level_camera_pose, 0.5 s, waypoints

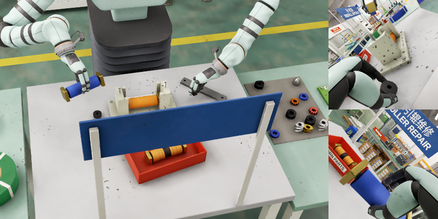R -209 1082 1078, 17 95 -27, 50 -31 -81, 31, tips 13 17 104, 18 60 105, 3 60 106. L 170 1227 1216, -28 96 -6, 75 26 60, 13, tips 13 -20 105, 12 -55 105, 5 -38 53. Base. Camera 1263, 4 74 67, 100 -5 0
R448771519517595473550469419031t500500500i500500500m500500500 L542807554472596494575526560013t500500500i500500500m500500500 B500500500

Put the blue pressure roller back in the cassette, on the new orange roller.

R448771519517595473550469419016t502524493i499483495m501493498 L540807554452587510558523578000t502479494i503520493
